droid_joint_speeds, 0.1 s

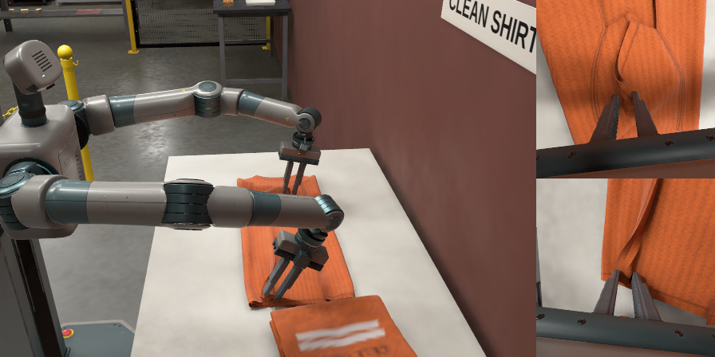R joints 102 24 -128 58 -51 95 -67, 652 -287 828, -48 -1 -88, 88 1 -48, 23. L joints 94 17 -104 46 -73 94 -62, 750 214 831, -22 0 -98, -98 -1 22, 24. Torso joints 585. Base. Camera 565 -1336 1733, 6 87 -48, 100 -8 -1

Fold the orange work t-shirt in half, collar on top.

[0.10, 0.20, 0.12, 0.43, -0.28, -0.35, 0.29, 0.82, 0.04, 0.13, -0.01, 0.32, -0.15, -0.30, 0.17, 0.82, 0.000, 0.000, 0.000, 0.00]
